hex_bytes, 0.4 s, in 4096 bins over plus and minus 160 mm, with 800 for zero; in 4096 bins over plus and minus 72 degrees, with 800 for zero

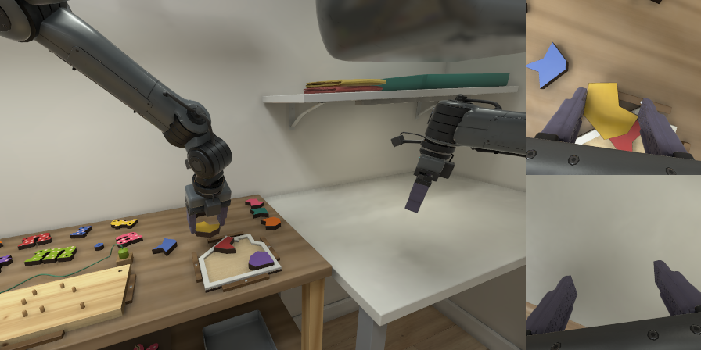R 383 266 607, -17 98 11, 57 0 82, 94. L -154 297 578, -21 90 39, 89 1 46, 64. Base. Camera 365, -1 29 96, 100 4 0

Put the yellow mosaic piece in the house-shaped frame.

8008008008008008000005E881C71B69A7FDAF66C6800800800
